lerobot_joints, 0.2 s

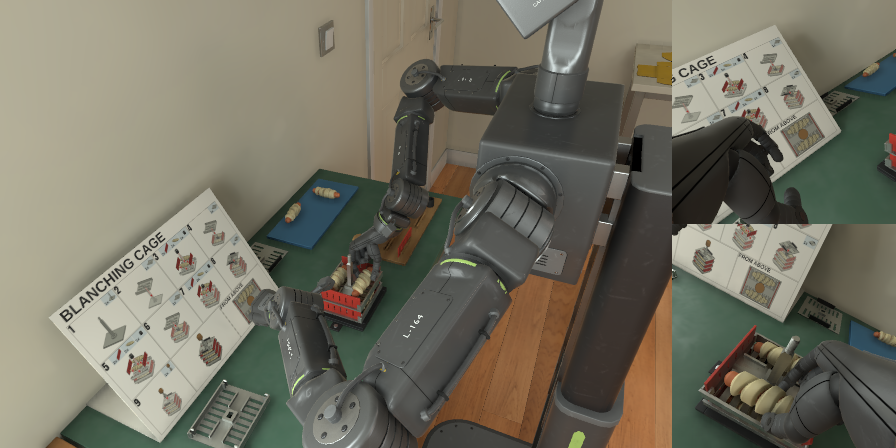R joints 82 28 -124 126 24 -63 130, 368 -15 88, -16 31 -94, 99 -1 -17, 14, tips 13 20 105, 13 57 105, 6 37 53, -9 36 47, -18 35 43. L joints 29 71 -59 123 33 -32 62, 448 203 132, 7 -36 -93, -97 17 -14, 19, tips 14 -18 91, 14 -61 92, 5 -37 62, -8 -34 55, -18 -33 50. Torso joints 849. Base. Camera 15 759 855, 38 -71 -59, -90 -44 -5
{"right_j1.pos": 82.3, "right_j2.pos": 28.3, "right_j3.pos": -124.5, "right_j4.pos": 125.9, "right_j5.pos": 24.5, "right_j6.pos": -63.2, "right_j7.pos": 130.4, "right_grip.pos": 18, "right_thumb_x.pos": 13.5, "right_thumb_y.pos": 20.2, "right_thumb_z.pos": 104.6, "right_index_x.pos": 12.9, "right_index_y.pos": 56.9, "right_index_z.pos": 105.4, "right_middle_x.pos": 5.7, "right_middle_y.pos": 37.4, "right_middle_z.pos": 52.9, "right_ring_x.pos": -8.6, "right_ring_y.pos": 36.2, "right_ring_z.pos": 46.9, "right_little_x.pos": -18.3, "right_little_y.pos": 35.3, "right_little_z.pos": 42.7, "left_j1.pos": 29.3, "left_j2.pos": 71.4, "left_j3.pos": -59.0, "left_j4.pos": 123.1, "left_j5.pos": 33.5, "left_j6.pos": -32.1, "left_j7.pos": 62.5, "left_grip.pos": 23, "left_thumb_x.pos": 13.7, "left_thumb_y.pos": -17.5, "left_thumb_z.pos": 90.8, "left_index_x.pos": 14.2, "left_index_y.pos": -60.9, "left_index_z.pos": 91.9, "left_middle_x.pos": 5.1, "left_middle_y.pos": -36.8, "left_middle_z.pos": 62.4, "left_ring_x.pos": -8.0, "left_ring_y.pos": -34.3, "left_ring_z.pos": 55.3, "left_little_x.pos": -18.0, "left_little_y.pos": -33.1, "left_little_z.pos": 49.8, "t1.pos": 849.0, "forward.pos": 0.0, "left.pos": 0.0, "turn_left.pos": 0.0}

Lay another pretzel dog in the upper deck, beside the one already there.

{"right_j1.pos": 80.9, "right_j2.pos": 27.7, "right_j3.pos": -125.1, "right_j4.pos": 124.3, "right_j5.pos": 23.0, "right_j6.pos": -62.8, "right_j7.pos": 131.3, "right_grip.pos": 0, "right_thumb_x.pos": 13.7, "right_thumb_y.pos": 25.9, "right_thumb_z.pos": 103.5, "right_index_x.pos": 12.8, "right_index_y.pos": 51.8, "right_index_z.pos": 104.3, "right_middle_x.pos": 5.7, "right_middle_y.pos": 37.4, "right_middle_z.pos": 54.4, "right_ring_x.pos": -8.7, "right_ring_y.pos": 35.1, "right_ring_z.pos": 48.7, "right_little_x.pos": -18.3, "right_little_y.pos": 34.3, "right_little_z.pos": 43.7, "left_j1.pos": 29.3, "left_j2.pos": 71.4, "left_j3.pos": -59.0, "left_j4.pos": 123.1, "left_j5.pos": 33.5, "left_j6.pos": -32.0, "left_j7.pos": 62.5, "left_grip.pos": 23, "left_thumb_x.pos": 13.6, "left_thumb_y.pos": -17.6, "left_thumb_z.pos": 90.8, "left_index_x.pos": 14.1, "left_index_y.pos": -60.9, "left_index_z.pos": 92.0, "left_middle_x.pos": 5.1, "left_middle_y.pos": -36.8, "left_middle_z.pos": 62.5, "left_ring_x.pos": -8.1, "left_ring_y.pos": -34.4, "left_ring_z.pos": 55.3, "left_little_x.pos": -18.1, "left_little_y.pos": -33.2, "left_little_z.pos": 49.3, "t1.pos": 849.0, "forward.pos": -0.1, "left.pos": 0.1, "turn_left.pos": 0.0}
